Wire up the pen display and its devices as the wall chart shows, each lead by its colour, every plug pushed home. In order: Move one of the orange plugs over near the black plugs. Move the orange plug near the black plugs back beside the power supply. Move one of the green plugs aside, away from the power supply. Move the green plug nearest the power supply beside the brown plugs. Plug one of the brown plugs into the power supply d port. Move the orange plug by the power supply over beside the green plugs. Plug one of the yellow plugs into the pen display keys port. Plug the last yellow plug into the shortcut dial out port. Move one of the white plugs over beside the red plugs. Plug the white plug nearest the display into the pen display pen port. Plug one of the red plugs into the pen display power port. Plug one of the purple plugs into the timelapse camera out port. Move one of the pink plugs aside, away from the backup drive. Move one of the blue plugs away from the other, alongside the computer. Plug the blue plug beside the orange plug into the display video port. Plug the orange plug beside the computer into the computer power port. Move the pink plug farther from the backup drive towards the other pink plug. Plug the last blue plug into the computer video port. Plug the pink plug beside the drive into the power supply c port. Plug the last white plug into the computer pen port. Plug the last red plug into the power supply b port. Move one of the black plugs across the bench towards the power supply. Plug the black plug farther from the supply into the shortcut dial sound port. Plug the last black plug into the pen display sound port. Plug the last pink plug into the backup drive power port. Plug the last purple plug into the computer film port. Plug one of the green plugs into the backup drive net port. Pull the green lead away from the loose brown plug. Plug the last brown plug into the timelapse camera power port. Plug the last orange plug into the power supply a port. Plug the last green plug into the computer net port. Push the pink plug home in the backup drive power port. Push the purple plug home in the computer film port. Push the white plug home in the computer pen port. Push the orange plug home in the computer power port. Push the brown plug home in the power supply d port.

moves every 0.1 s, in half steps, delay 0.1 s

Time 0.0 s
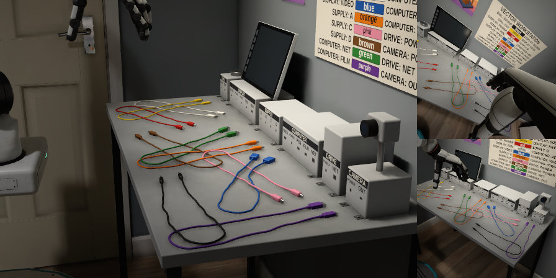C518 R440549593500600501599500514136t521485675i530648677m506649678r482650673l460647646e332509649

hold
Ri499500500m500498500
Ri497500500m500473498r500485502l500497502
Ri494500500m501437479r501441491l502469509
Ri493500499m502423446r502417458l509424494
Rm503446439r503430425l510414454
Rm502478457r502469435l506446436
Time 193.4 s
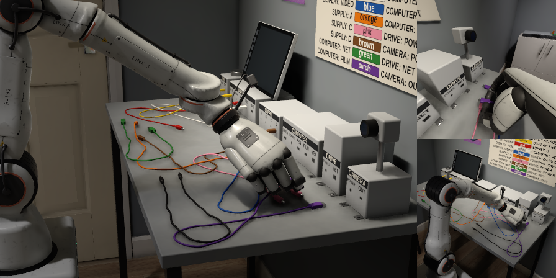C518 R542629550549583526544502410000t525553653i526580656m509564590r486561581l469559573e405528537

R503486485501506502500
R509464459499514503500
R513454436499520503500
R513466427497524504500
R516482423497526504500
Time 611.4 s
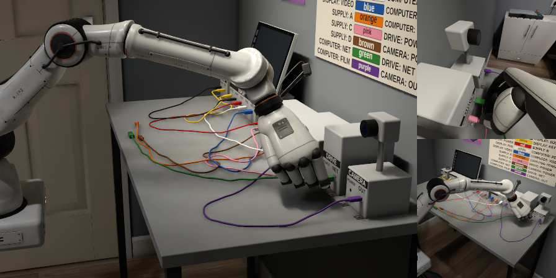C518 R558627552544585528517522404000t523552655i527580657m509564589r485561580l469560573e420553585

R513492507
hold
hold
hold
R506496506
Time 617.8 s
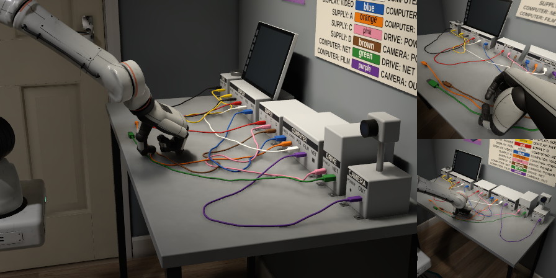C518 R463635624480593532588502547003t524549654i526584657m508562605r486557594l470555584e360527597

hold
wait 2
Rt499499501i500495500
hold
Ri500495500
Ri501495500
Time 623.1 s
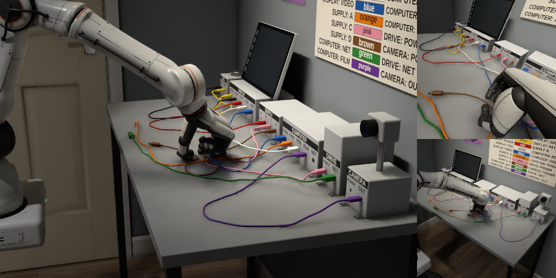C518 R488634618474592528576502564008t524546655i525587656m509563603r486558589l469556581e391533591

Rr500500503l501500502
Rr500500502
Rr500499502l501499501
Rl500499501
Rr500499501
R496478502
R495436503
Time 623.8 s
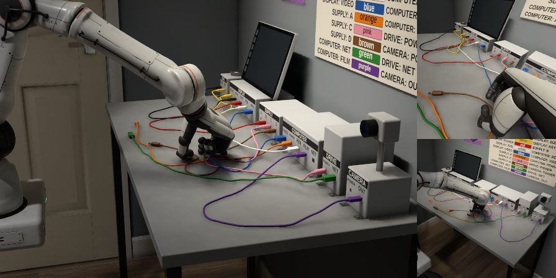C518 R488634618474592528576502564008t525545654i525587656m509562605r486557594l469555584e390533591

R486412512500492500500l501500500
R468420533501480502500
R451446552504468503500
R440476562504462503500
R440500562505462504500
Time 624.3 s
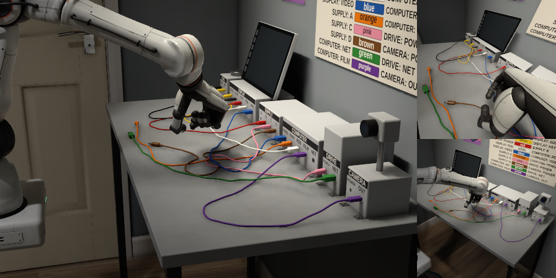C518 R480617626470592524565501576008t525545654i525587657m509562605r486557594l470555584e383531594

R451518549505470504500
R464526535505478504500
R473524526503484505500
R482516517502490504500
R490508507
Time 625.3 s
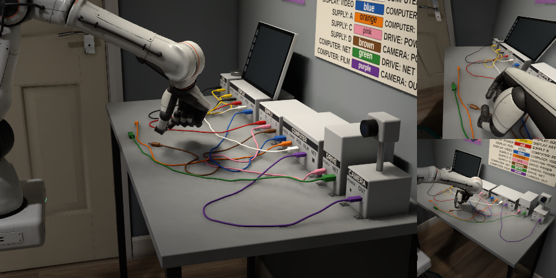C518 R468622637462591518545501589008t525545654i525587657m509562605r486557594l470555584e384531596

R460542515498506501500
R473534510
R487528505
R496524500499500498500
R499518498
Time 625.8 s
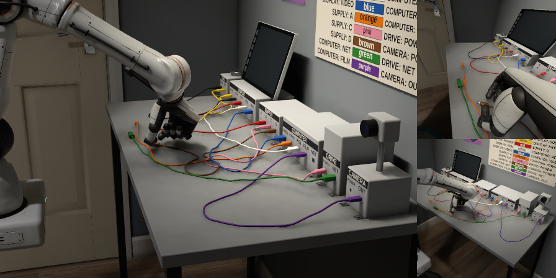C518 R461633640462591518548502588008t525545654i525587657m509562605r486557594l470555584e382530597

R498512501
hold
R499502498
Rt500501500
hold
Rt499503501i500498501
Rt499505500i500496500
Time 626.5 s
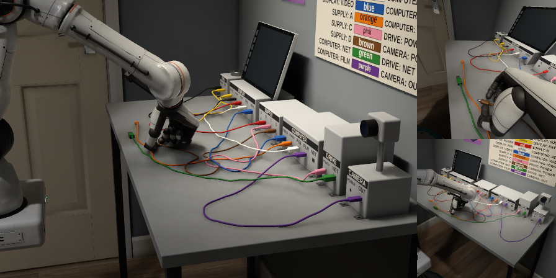C518 R461635640463591518548502588007t525547654i525587656m509562605r486557594l470555584e382530597

hold
Rt500503500i501495500
Rt500502500
Rt500502500i500496500
Rt500501499i500497499
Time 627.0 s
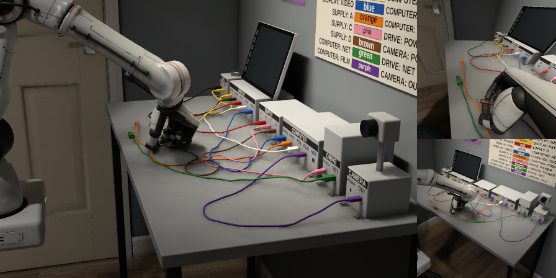C518 R461635640463591518548502588000t525551654i526582657m509561605r486557594l470555584e382530597

Rt501510496i502489495m500500497r500500497l500501497
Rt502517491i503483490m500500495r500500496l501500496
Rt502518491i503482490r500500496l501501496
Rt503519491i504482490m500500495r500500496l501501496
Rt503520490i503481489m500500496r500500496
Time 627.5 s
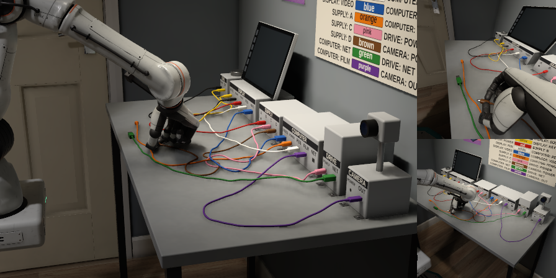C518 R461635640463591518548502588000t525553653i530579656m509561600r486557589l470556580e383530597

Rt502518491i499483490m500500496r500501496l500501497
Rt503520489i504480488m500500496r500501496l500501497
Rt503520489m500500496r500501496l500501497
Rt502518491i500482489m500500496r500501496l500501497
R498494501500502500500t503520490i502480488m500501496r499501497l500501497
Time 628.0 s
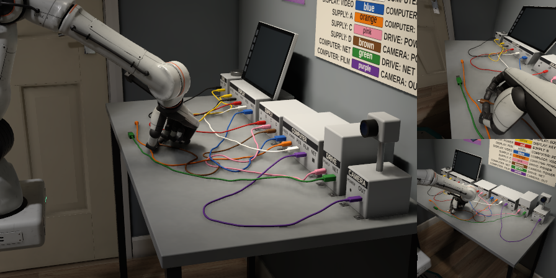C518 R461635640463591518548502588000t524553654i527580657m509562593r486558582l470558575e382530597

R497472504501512502500r499501497
R495452507501522502500t504519491i504481489m500502498r499502498l500501498
R491458509501530502500t503516493i503484491m500502498
R491478512500534500500t504518491i504482489r500502499
R491488514500536500500t504520490i504480488
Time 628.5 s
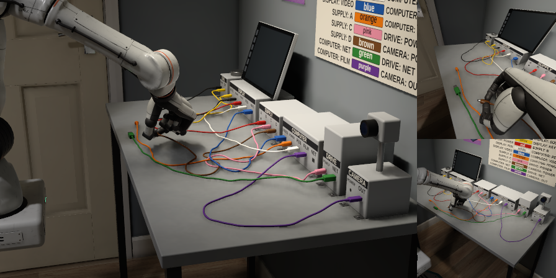C518 R460628642466590526566503576000t523553654i526580657m509564589r486560579l469560572e370528597

R493488513499538498500t504521489
R493488513499538498500
R494488510501536497500
R499490507499536498500i503479487
R503492505500536500500
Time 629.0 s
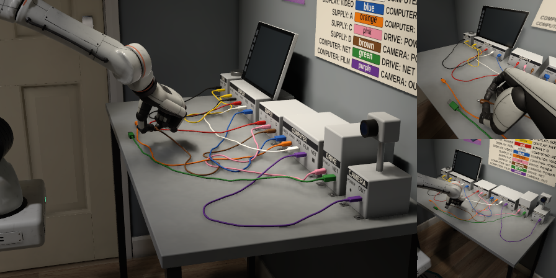C518 R460625646477590536588503548000t524553654i527580657m509564589r486561579l469560572e354527597

R506492506500536500500
R506494503499536498500
R506494503497538499500
R506492503497538499500
R506492503499534498500
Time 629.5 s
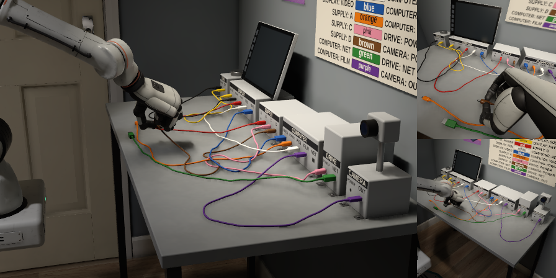C518 R462623647490590542599504515000t523553654i526580657m509564588r486561579l469560572e342528595

R506494503499532498500
R506494503499530498500
R506494503497528499500
R505496502497528499500
R507494501499528498500
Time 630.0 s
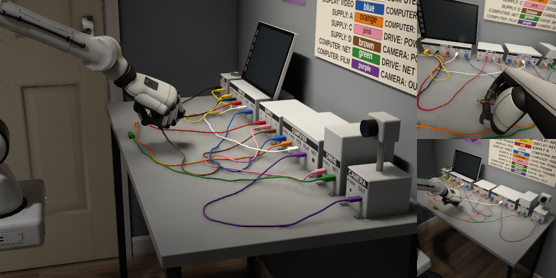C518 R465622648503590542599503487000t523553654i526580657m509564588r486561579l469560572e337529591

R506494503500526500500
R506496503498526501500
R507496501498530501500
R509494500500534500500
R509496495500536500500
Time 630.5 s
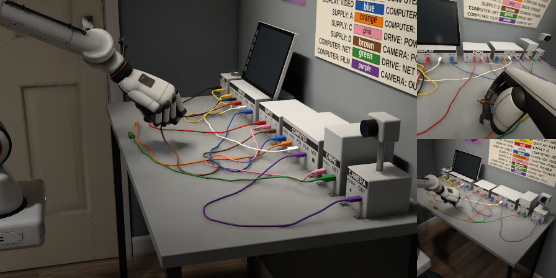C518 R467621649514590540592503460000t523553654i526580657m509564588r486561579l469560572e339529588

R509496491500538500500
R509496488500538500500
R510496485498538501500
R509498484498538501500
R508498485500538500500
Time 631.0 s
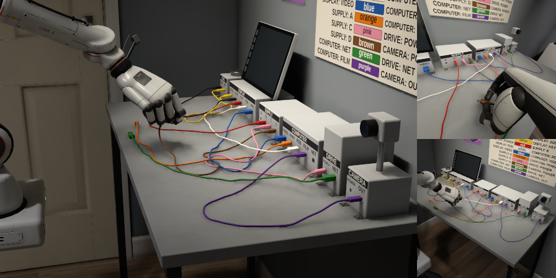C518 R470619645528590533572503431000t523553654i526580657m509564588r486561579l469560572e346528589

R508498485498536501500
R508498485498536501500
R508500485498538501500
R508500485499538503500
R510500485501538502500
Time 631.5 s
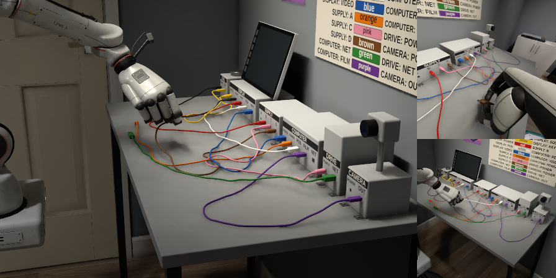C518 R473619641537590521544503410000t523553654i526580657m509564588r486561579l469560572e355527595

R509500484500536500500
R507500483499536503500
R507498480499538503500
R510498472500538500500
R509500461500536500500
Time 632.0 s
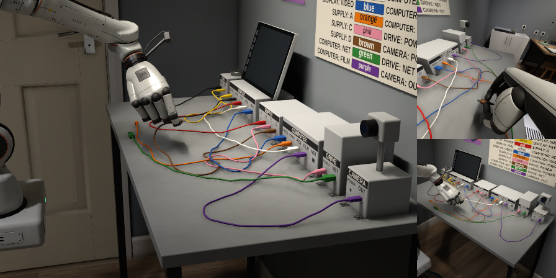C518 R476618635542590507511503401000t523553654i526580657m509564588r486561579l469560572e365527602

R506500449501536502500
R505500438498536501500
R506500431498538501500
R507500428500538500500
R505500425500538500500
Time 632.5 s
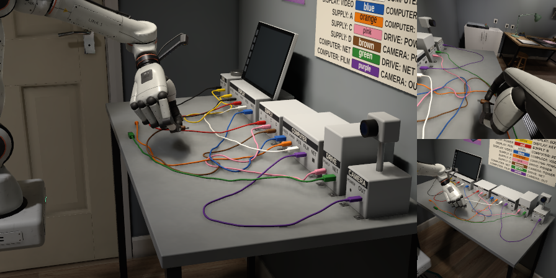C518 R478618617542591493476503403000t523553654i526580657m509564588r486561579l469560572e371528605

R507500424498536501500
R510502417498534501500
R517504409498530501500
R522502402498524501500
R521502412497516499500
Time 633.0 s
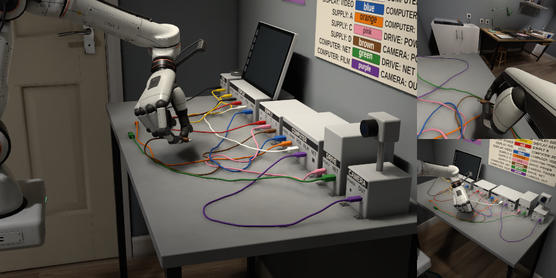C518 R482619593537591481449503414000t523553654i526580657m509564588r486561579l469560572e379530604

R511502449
R503500485
Rt504520489i504480487
R498498501t503516492i503484490
Rt503511495i502488493m500500498r499502498l500501499
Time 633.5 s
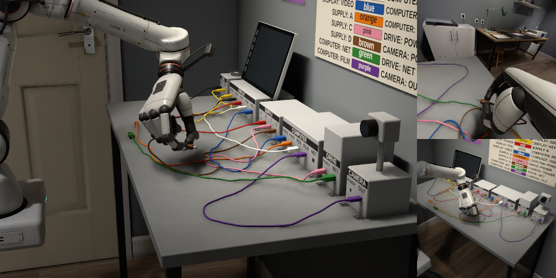C518 R484619587537591479446502416000t523553654i526580657m509564588r486561579l469560572e380530604

Rt503509496i502490495m500500499r499501499
R501498497
R511500465500502500500t502509496m500500501l501499501
R523504424500504500500
R530506400501506502500m500500501r500500501
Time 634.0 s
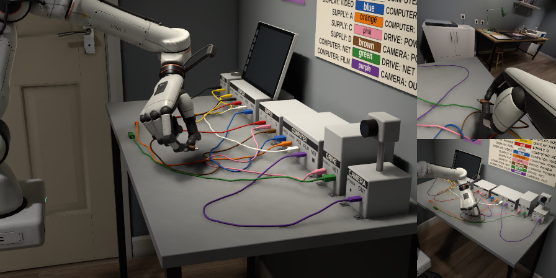C518 R486620579536591479445502416000t524553654i526580657m509564588r485562579l468560571e382530602

R532506399500506500500t502511495i502488494
R537504400t502513493i502486492
R545504403t502516492i502484491
R554504410499496498500t503518491i503482489
R561504415499494498500t503520490i504481488
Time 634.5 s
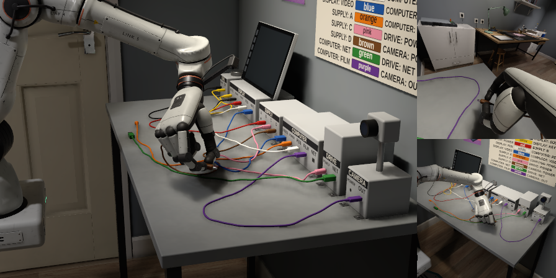C518 R499621553535591479444503417000t524553654i526580657m509564588r485561579l468560572e393534597

R567504418499492498500t503521489i504480487
R570504424499488498500
R571502425498488496500t503520489
R571502425496488497500
R548502449
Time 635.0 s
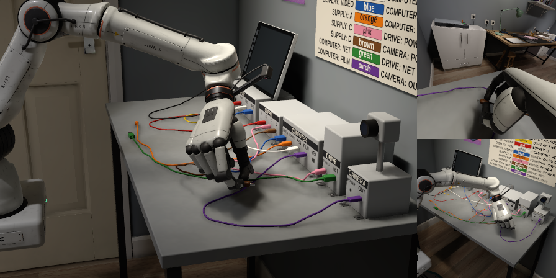C518 R518623532537591482452502412000t524553654i528580657m509564588r485561579l468560572e407542590

R518498479498496496500
R502494499
Rt503519490i502480488
Rt503515493i501484491m500500499r500501499
Rt502511495i500488494m500500498r500501498l500501499
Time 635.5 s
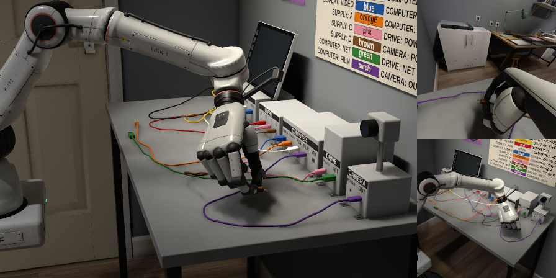C518 R521623530538591482453502412000t523553654i526580657m509564588r485561579l469560572e409543589

Rt503509496i502490495m500500499l500500499
R498496501m500500501r500500499l501500500
Rr500500501
hold
hold
R516500491500488500500
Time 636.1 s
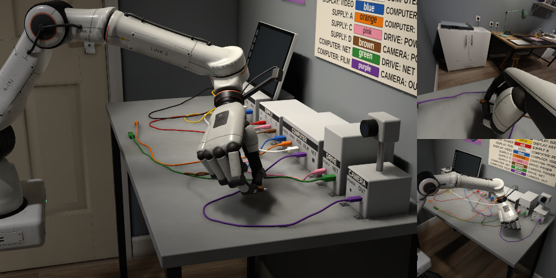C518 R521623530538591482453502412000t524553655i527580657m509564588r486562579l469560571e409543589

R534500484500474500500
R541500480500468500500t502510495i501489494
R542498482499466498500t502512494i502487493l500499501
R540500485497468499500t502515492i502485491
R541500492495468498500t503517491i503483490
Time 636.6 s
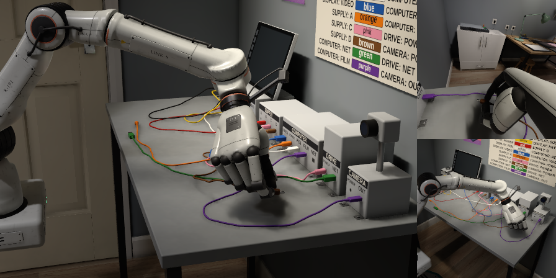C518 R531623526541591492476502403000t524553654i527580657m509564588r486562579l468559572e410545586

R540498499490468499500t503519490i503481489l501500500
R537496505485470497500t504521489i504480487
R533496512482474496500t503520489
R531498515484476495500
R526498515486478494500t504521489
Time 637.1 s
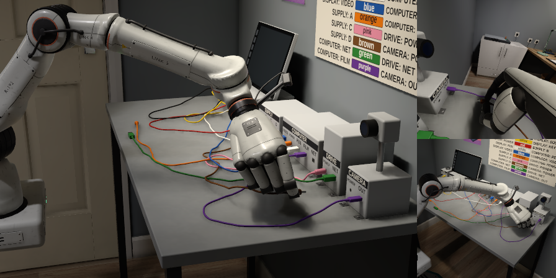C518 R542623527543590493503490401000t524553654i526580657m509564588r486562579l469559572e411545586

R520498512488484495500
R511496508494490497500
Rt503519490i504481489
R498498501499500498500t503517491i503483490
Rt503512494i503487493m500500499r500500498l500501499
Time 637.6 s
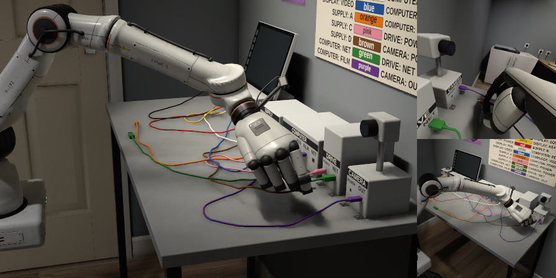C518 R546623529546588491513484402000t524553654i526580657m509564588r486562579l469559572e411545586

R498498501t502509496i502491495
Rr500500499
Rm500500501l501500501
R497496499
hold
hold
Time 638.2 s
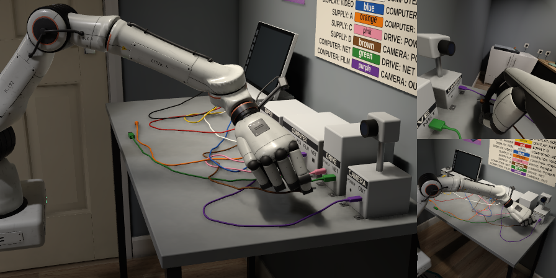C518 R546623529546588491513483402000t524552654i526580657m509564589r486562578l469560572e410545586

hold
R537506510500498500500
R571512518500494500500
R571516518498494501500t502512494i502488493r499500501
R551506511t502514493i503486492
R535502511499498498500t502516492i503484491l501499500
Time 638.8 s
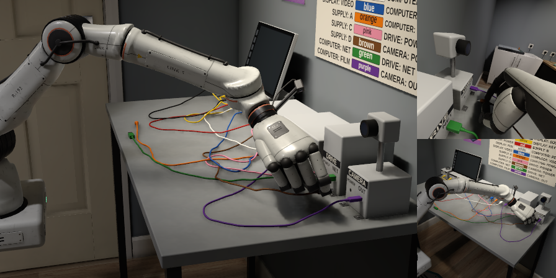C518 R558626532545589492516483403000t524552654i526580657m509564589r486562579l468560572e421554586

R524502507t502518491i503482490
R511500503499498498500t503520489i503481488
R503498501t503519490i502481489r500500499
R498498501t502515493i499486492m500500499l500501499
Rt502510495i499489494m500500498r500501498
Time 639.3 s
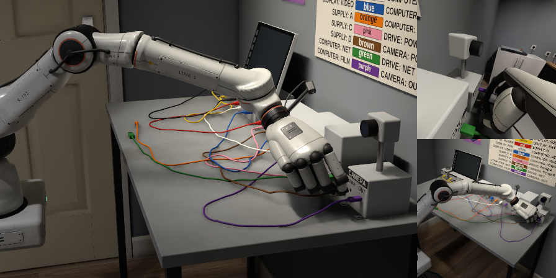C518 R563627533546588492517482403000t524553654i528580657m509564589r485561579l469559572e424557586

Rt502509496i499491495m500500499
Rr500500499l501500500
Rt502511495i502490494m500500501r500499501l501499501
Rt502510495i502491495
R500496500m500500501
